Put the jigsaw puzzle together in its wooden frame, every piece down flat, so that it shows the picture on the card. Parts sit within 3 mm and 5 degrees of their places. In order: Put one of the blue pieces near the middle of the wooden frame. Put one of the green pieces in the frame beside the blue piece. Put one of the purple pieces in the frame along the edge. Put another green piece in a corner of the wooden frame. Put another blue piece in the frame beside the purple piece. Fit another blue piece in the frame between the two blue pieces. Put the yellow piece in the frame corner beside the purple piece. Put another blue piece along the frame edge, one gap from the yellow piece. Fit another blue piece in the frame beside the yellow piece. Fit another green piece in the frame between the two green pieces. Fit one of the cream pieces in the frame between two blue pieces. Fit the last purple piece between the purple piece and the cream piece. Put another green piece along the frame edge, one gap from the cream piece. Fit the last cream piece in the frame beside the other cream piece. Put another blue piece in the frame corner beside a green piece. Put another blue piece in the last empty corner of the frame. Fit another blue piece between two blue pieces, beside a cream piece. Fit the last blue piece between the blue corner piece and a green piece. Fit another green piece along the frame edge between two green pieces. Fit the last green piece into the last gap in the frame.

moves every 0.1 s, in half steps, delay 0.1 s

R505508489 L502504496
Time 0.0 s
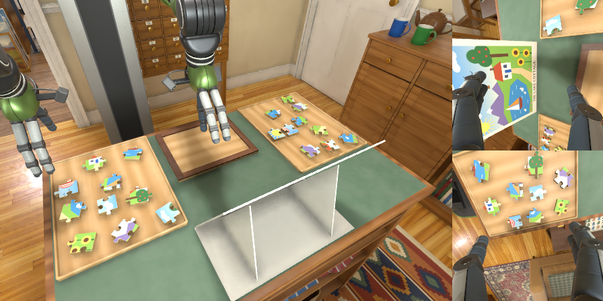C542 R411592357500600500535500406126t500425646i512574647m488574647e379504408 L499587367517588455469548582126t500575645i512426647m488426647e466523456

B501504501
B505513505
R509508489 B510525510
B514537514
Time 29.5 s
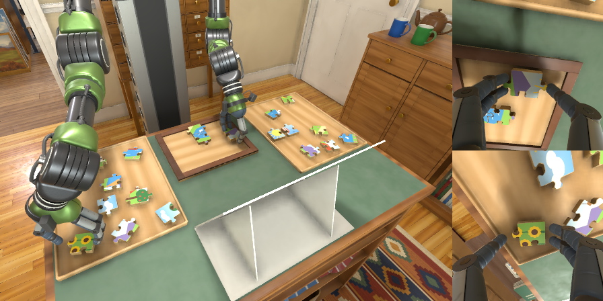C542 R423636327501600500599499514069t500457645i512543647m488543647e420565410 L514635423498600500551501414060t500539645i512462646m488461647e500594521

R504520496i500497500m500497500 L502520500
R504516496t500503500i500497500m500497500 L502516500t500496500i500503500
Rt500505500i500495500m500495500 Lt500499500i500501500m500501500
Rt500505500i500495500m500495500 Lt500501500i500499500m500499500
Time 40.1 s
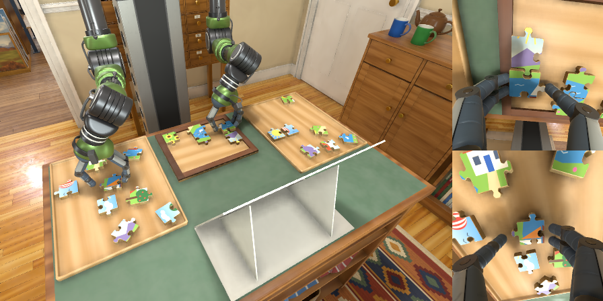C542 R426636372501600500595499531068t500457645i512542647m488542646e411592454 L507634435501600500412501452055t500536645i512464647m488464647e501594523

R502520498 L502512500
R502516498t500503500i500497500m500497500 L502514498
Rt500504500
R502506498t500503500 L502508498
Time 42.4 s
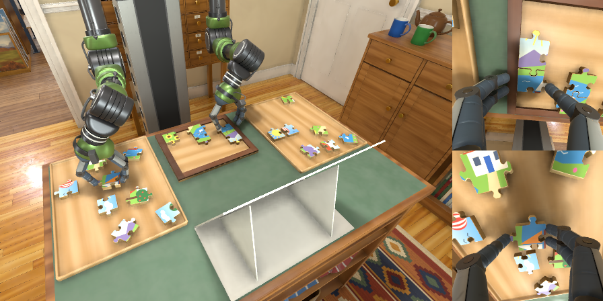C542 R426635372500600500595500531055t500464645i512536647m488536646e411592454 L511632436501600499413500450056t500537645i512464647m488463646e501594524

R579488558502446500500 L647484536498482500500t500499500i500501500
R603492577500430500500 L653488538500482500500t500497500i500503500
R618496588500420500500 L653492540500482498500t500501500i500500499
R621498592500416500500 L653492540500482498500
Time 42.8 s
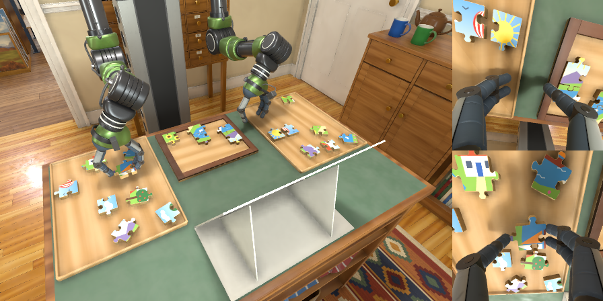C542 R441631383500600500579500561055t500464645i512536647m488536646e410593464 L539628443500600497420499440052t500534645i512466647m488465647e506594520

R623500591500414500500 L653494540500482498500i500499500
R623504593502414498500 L655496538502482498500t500501500
R623506591502414498500 L655498538502482498500
R623508591502414498500 L653500536502480498500
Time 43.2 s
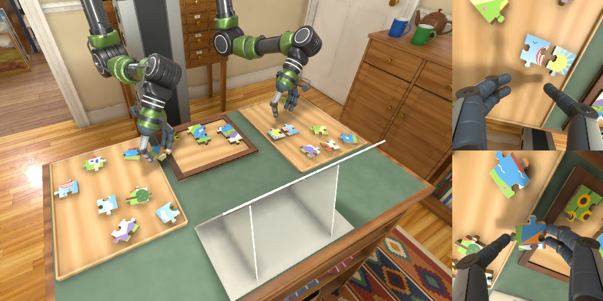C542 R462630400499600500537500593055t500464645i512536647m488536646e408594471 L566627450501600497427498432053t500535645i512465647m488465647e517592515

R623508591502414498500 L645502535502482498500
R621510592502416498500 L628506532502484500500
R612514586502422498500 L597508524504488502500
R601516578504430498500 L564510515504492504500
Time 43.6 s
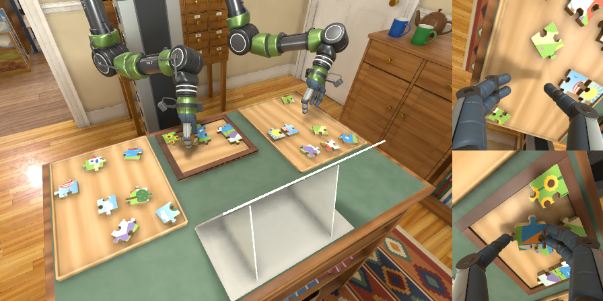C542 R484631417499600500485500599055t500464645i512536647m488536646e409594472 L591627457501600497435499424053t500535645i512465647m488465647e530587511

R581516560504444498500 L533506505504496502500
R559514540502460498500
R530512521502478498500
R513508507502490498500
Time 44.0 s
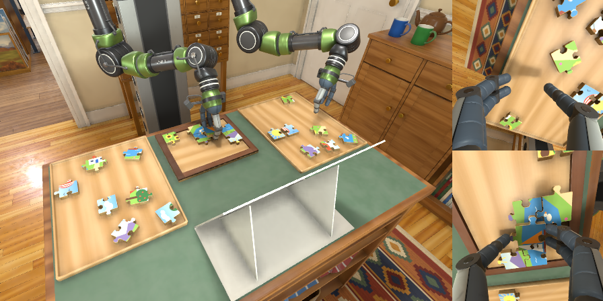C542 R497633427499600500456499590055t500464645i512536647m488536646e412594472 L597628459499600499437499423053t500535645i512465647m488465647e534586510

L500504498
R502504498
hold
hold
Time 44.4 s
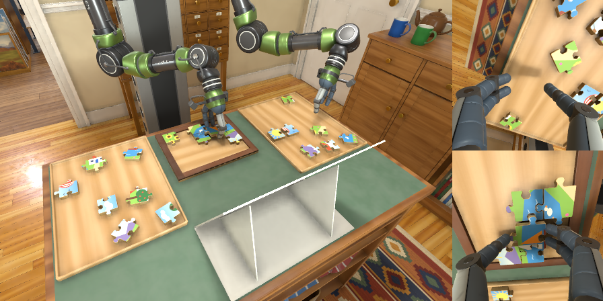C542 R499634428499600501452499588055t500464645i512536647m488536646e412594472 L597628459500600499437499423053t500535645i512465647m488465647e534586510

R500504496500500498500
R499506494
R499508494
R500512496
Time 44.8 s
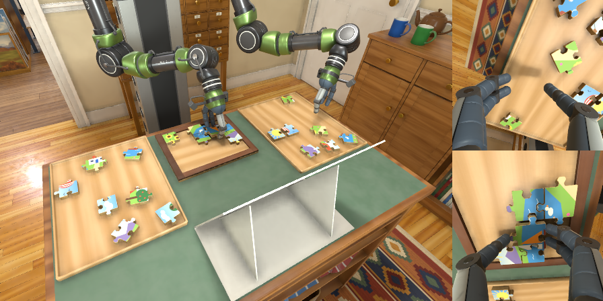C542 R499634428500600501452500588055t500464645i512536647m488536646e412594472 L597628459500600499437499423053t500535645i512465647m488465647e534586510

R500516498
R500520498
R500518498
R500514498t500505500i500496500m500497500
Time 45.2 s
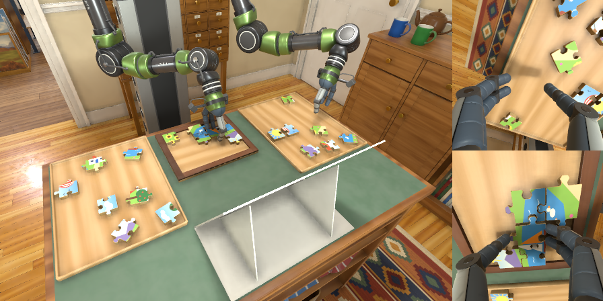C542 R499637428500600501452500588055t500464645i512536647m488536646e412594472 L597628459500600499437499423053t500535645i512465647m488465647e534586510

R500510498t500502500i500499500m500499500
Rt500499500i500501500m500501500
Rt500498500i500502500m500502500
Rt500496500i500503500m500503500
Ri500503500m500503500
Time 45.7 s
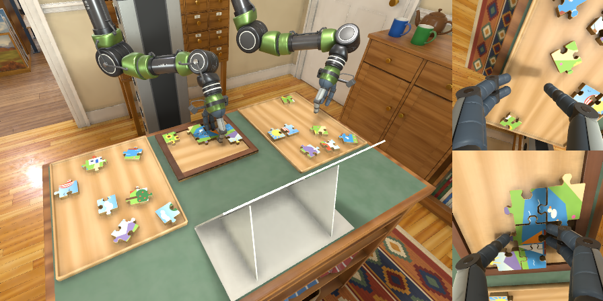C542 R499638428500600501452500588059t500462646i512538647m488538647e412594472 L597628459500600499437499423053t500535645i512465647m488465647e534586510

Rt500497500
hold
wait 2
R500494496
R500486496
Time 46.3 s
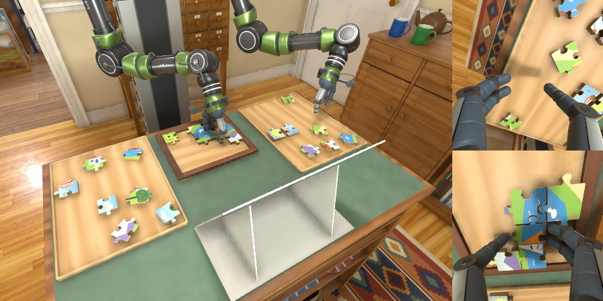C542 R499637428500600501452500588064t500459646i512540647m488540647e412594472 L597628459500600499437499423053t500535645i512465647m488465647e534586510

R500478498
R504478498t500501500i500499500m500499500
R526480499t500504500i500497500m500497500
R554486500500502500500t500501500i500499500m500499500
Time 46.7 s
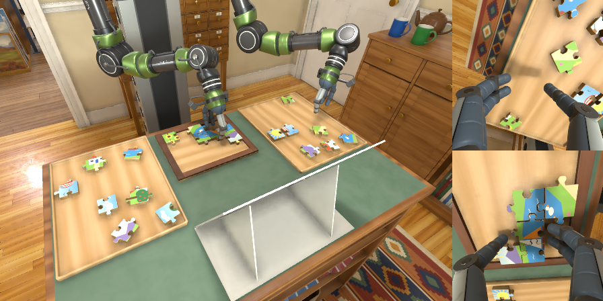C542 R499633428500600501452500588064t500459646i512540647m488540647e412594472 L597628459500600499437499423053t500535645i512465647m488465647e534586510

R593490504500504500500
R625496505500506500500
R644500507500506500500
R648504508500506500500
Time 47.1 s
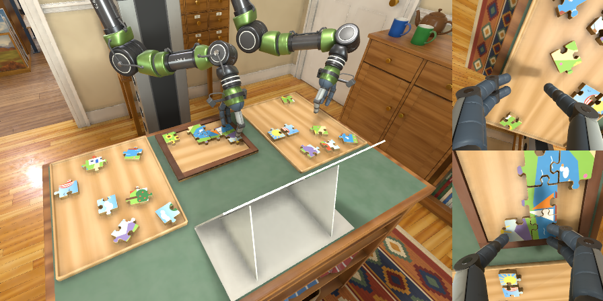C542 R516632429500600500454500589062t500460646i512539647m488539647e425591468 L597628459500600499437500423053t500535645i512465647m488465647e534586510

R640508507500506500500
R629510506
R611510506500504498500
R593510504500504498500
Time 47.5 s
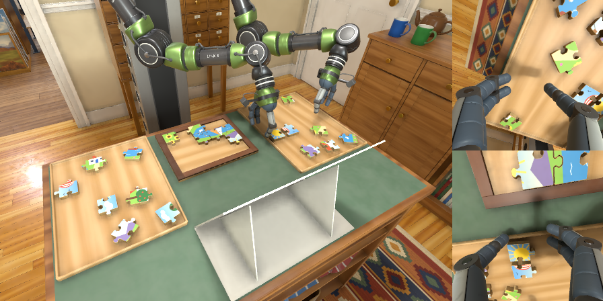C542 R541633430499600500457499590062t500460646i512539647m488539647e449581464 L597628459500600499437500423053t500535645i512465647m488465647e534586510

R565514503
R540516500
R518514498
R508508497
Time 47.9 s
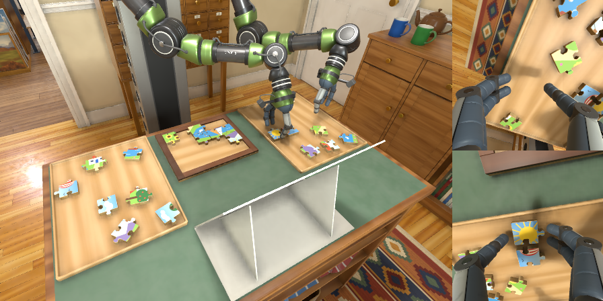C542 R553635431499600500458499591062t500460646i512539647m488539647e462572463 L597628459500600499437499423053t500535645i512465647m488465647e534586510

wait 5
L500502496
hold
hold
R500510498 L500502496
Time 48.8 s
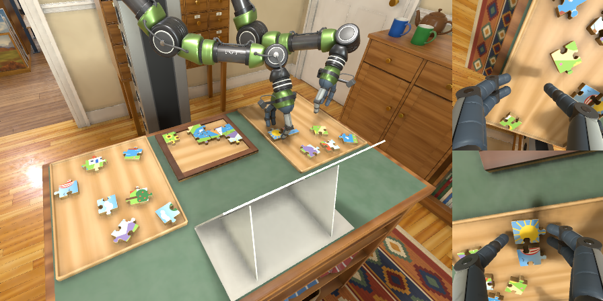C542 R553635431500600500458500591062t500460646i512539647m488539647e462572463 L597628459500600499437499423053t500535645i512465647m488465647e534586510

R502514498
R502520498
R502520498t500503500i500497500m500497500
R502520498t500504500
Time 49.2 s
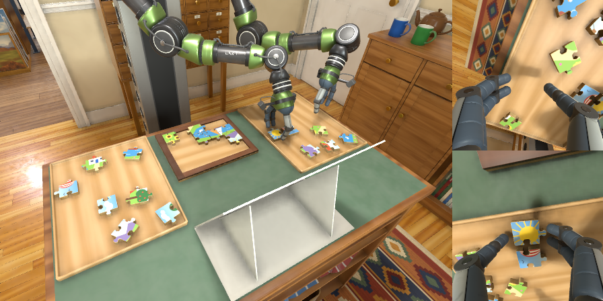C542 R553637431500600500458500591062t500460646i512539647m488539647e463571463 L597628458500600499437499423053t500535645i512465647m488465647e534586510

R502516498t500503500i500497500m500497500
Rt500505500i500495500m500495500
R500506496t500505500i500495500m500495500
Rt500505500i500495500m500495500
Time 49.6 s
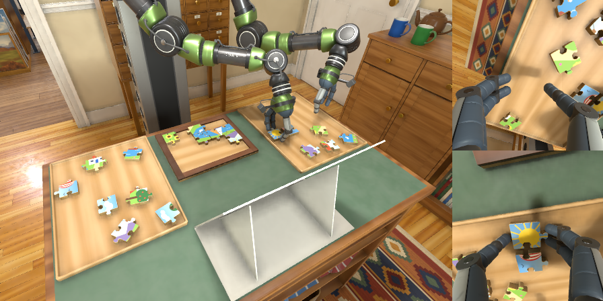C542 R553639431500600500458500591055t500464646i512536647m488536647e463571463 L597628458500600499437499423053t500535645i512465647m488465647e534586510

Rt500501500i500499500m500499500
Rt500504499i500498499m500497499
Rt500506499i500496499m500496499
hold
Rt500506499i500495500m500495500
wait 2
R502494498 L495500494500502500500
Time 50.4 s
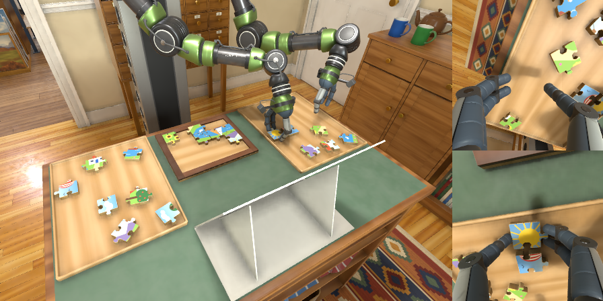C542 R553639431500600500458500591049t500467645i512533647m488533647e463571463 L597628458500600499437499423053t500535645i512465647m488465647e534586510

R502484498 L491500491500504500500
R500474498 L484502486500506498500
R500470498500504500500 L478504482498508496500
R495474494500520496500 L476504480498508496500
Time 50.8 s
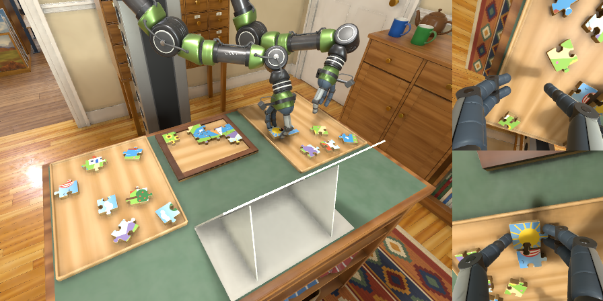C542 R553635431500600500458500591049t500467645i512533647m488533647e463571463 L595627457500600499435500424053t500535645i512465647m488465647e533586510

R489482493499542488500 L476504480498510498500
R479490488500572478500 L478506480500510498500
R472492487501594470500 L476506479500510498500
R470492483504608463500 L476506479500508500500
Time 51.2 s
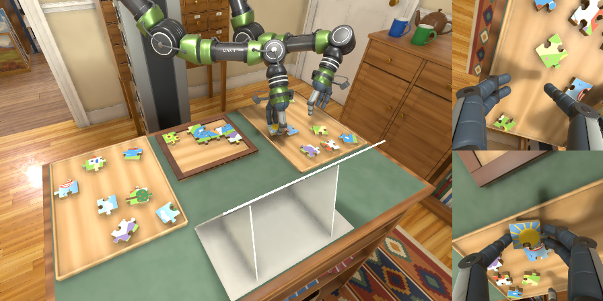C542 R550631430512599498496502600049t500467645i512533647m488533647e459574464 L590628454502600498430500429053t500535645i512465647m488465647e530587510

R468490483508614461500 L476506480500508500500
R468488481514614458500 L476508480500510500500
R468488481522614457500 L478510480500510500500
R468490481527610455500 L478508478500510500500
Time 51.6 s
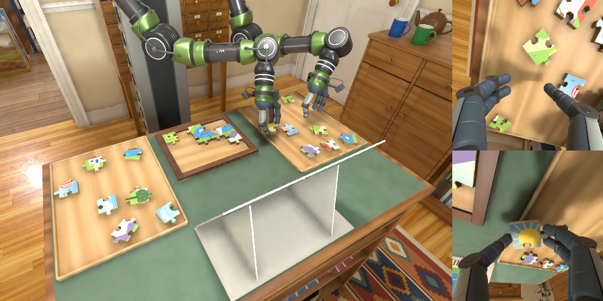C542 R545629427533594489561487578049t500467645i512533647m488533647e454578464 L586629450502600498426500433053t500535645i512465647m488465647e528588509

R468492483533608452500 L478508478500510500500
R468492483537606450500 L476508480500508500500
R468492483543602449500 L476508480500508500500
R468494481549600452500 L476508480500508500500
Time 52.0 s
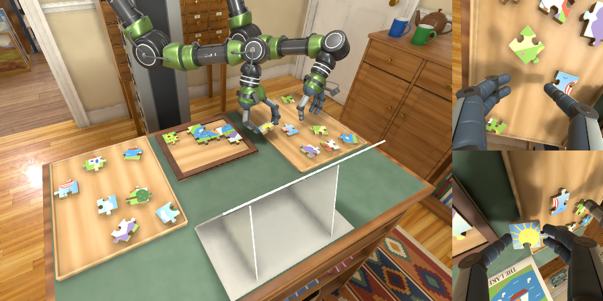C542 R540626425551583480585452520049t500467645i512533647m488533647e445583462 L582630447502600498422500437053t500535645i512465647m488465647e526588508

R468496481556600456500 L478510480500510500500
R468500481561600465500 L478510478500510500500
R470502481566598475500 L478510478500510500500
R472506481569598488500 L478510480502510500500
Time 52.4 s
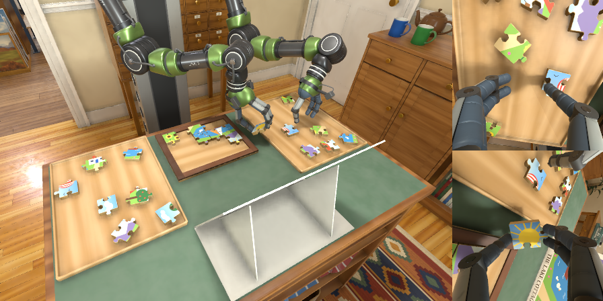C542 R535625422557578475567438459049t500467645i512533647m488533647e438586461 L578631444502600497419500442053t500535645i512465647m488465647e526588508

R472512481572598498500 L478512480502508500500
R474516481569600507500 L478512480500508500500
R474518481566604513500 L478510480500508500500
R474518481560606518500 L476508480500510500500
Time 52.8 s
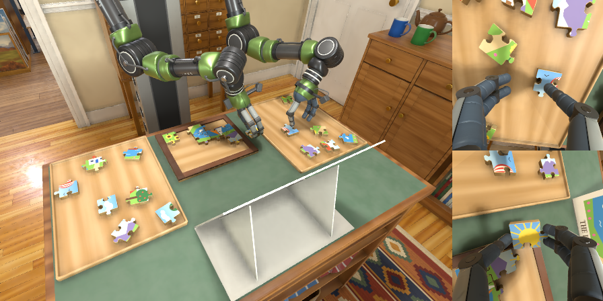C542 R529627419543588479523467409049t500467645i512533647m488533647e437586456 L574632441502600498416501446053t500535645i512465647m488465647e524588507

R474518481556608518500 L476506480500510500500
R474520481549610521500 L476508480500510500500
R474520483543612524500 L476510480500508500500
R476520482535606524500 L482512484502506502500
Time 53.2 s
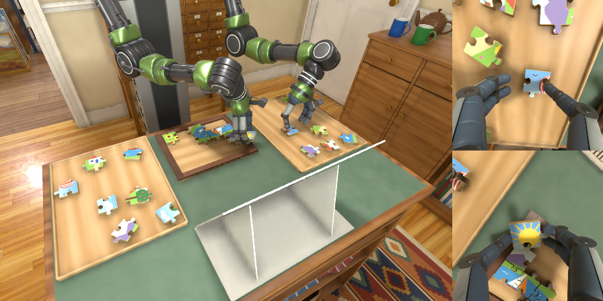C542 R524630416517598490452499412049t500467645i512533647m488533647e436585453 L569633438502600498412501452053t500535645i512465647m488465647e523588505

R478518484527596523500 L487514487504506504500
R483516488518576520500 L493512491
R489516491512556515500 L497510492502502502500
R493512495505532510500
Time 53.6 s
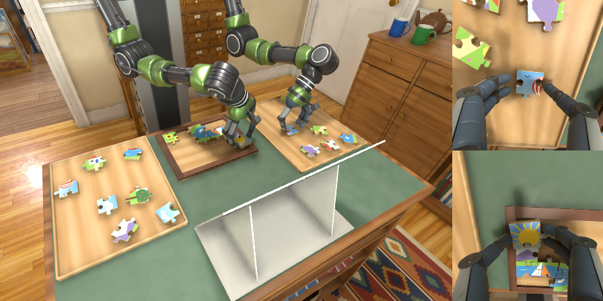C542 R520633414502600499417501444049t500467645i512533647m488533647e435585452 L567635437501600499411500454053t500535645i512465647m488465647e523588504

hold
hold
hold
L500510496502500500500
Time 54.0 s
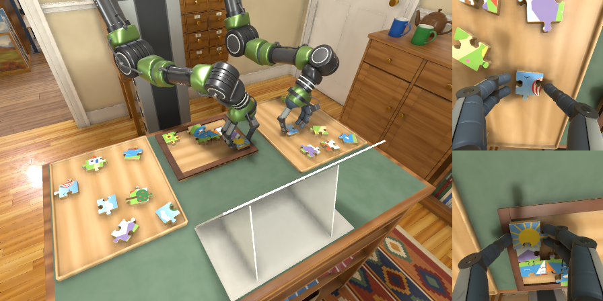C542 R519634414499600500412499453049t500467645i512533647m488533647e435585453 L567635436501600500411500454053t500535645i512465647m488465647e523588504

R500508496498500500500 L498514496
R500510496 L498520496
R500512498 L500520496
R502512498 L500518496
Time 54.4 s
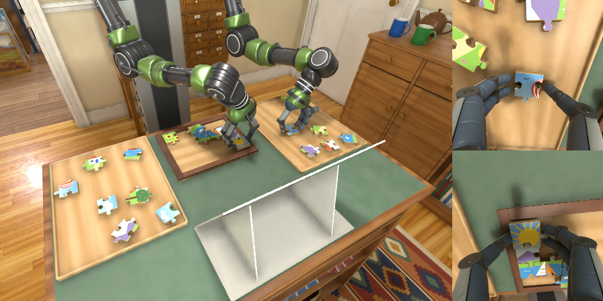C542 R519635414499600499412498453049t500467645i512533647m488533647e435586453 L567638436501600500411501454053t500535645i512465647m488465647e523588504

R502512498 L500514496t500497500i500504500m500504500
R502510498 Li500502500m500502500
R500508498t500504499i500497499m500497499 L500506498t500497500i500503500m500503500
Rt500501500i500499500m500499500 Lt500495500i500505500m500505500
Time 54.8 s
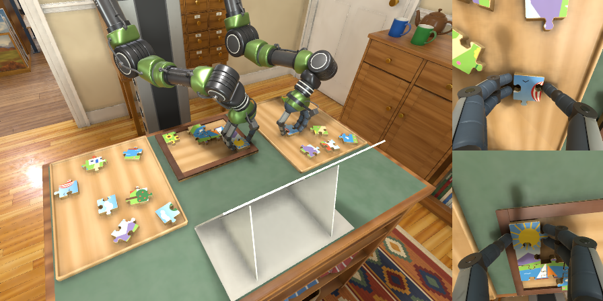C542 R520636414499600499412498453049t500467645i512533647m488533647e435586453 L567639436501600500411501454049t500533645i512467647m488467647e523588504

Rt500499500i500501500m500501500 Lt500495500
Rt500498500i500502500m500502500 Lt500495500i500505500m500505500
Rt500497500i500504500m500504500 Lt500501500i500501500m500501500
Rt500496500i500504500m500504500 Lt500497499i500502499m500502499
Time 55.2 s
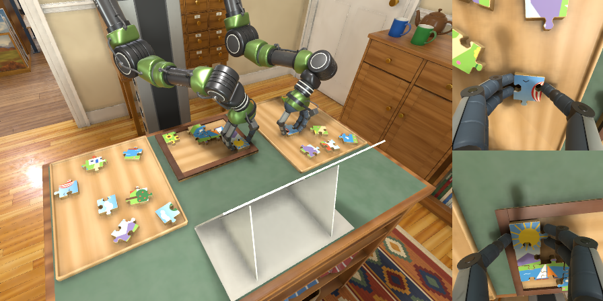C542 R519636414499600499412498453053t500465645i512535647m488535647e435586453 L567639436501600500411501454043t500531646i512471647m488471647e523588504

Lt500494499i500504499m500504499
hold
Lt500494499
hold
Lm500504499
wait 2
R502492496 L502496498
R497482494t500501500i500499500m500499500 L502486498
